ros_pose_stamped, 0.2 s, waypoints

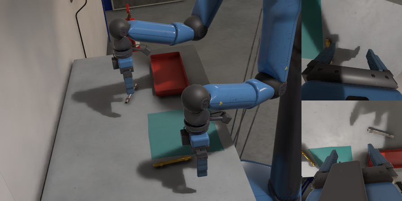R 545 -3 148, 0 0 -100, 12 -99 0, 94. L 346 384 91, 0 0 -100, -4 100 0, 94. Base. Camera 452 1141 847, 1 -82 -57, -99 6 -11
right_pose: {position: {x: 0.5455, y: -0.0026, z: 0.1484}, orientation: {x: -0.998, y: -0.058, z: -0.001, w: 0.000}}
right_gripper: {position: 0.0940}
left_pose: {position: {x: 0.3464, y: 0.3841, z: 0.0911}, orientation: {x: 0.018, y: -1.000, z: 0.000, w: 0.001}}
left_gripper: {position: 0.0940}
base: {forward: 0.0000, left: 0.0000, turn_left: 0.000}

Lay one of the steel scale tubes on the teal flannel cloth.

right_pose: {position: {x: 0.5498, y: -0.0513, z: 0.1391}, orientation: {x: -0.991, y: -0.132, z: -0.001, w: 0.000}}
right_gripper: {position: 0.0810}
left_pose: {position: {x: 0.3781, y: 0.3524, z: 0.0838}, orientation: {x: 0.044, y: -0.999, z: 0.000, w: 0.001}}
left_gripper: {position: 0.0560}
base: {forward: -0.0001, left: -0.0001, turn_left: 0.000}
